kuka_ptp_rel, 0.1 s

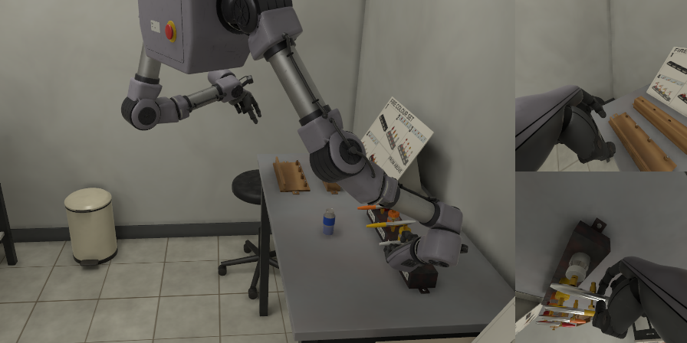R joints 5 35 49 96 -80 84, 372 -398 109, 50 86 0, -25 15 -96, 1, tips 15 34 107, 22 54 109, 5 45 63, -12 43 55, -28 40 51. L joints -23 1 124 -14 -58 63, 388 301 253, 36 -30 -88, -64 -77 0, 28, tips 15 -17 125, 23 -76 126, 5 -43 74, -11 -40 66, -27 -38 59. Torso joints 718. Base. Camera -587 -1111 826, 52 75 -42, 82 -57 1

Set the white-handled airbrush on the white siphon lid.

R: PTP_REL {A1 -1.34, A2 0.08, A3 1.51, A4 0.54, A5 1.96, A6 -1.39}
R: GRIP(0.4)
L: GRIP(27.8)
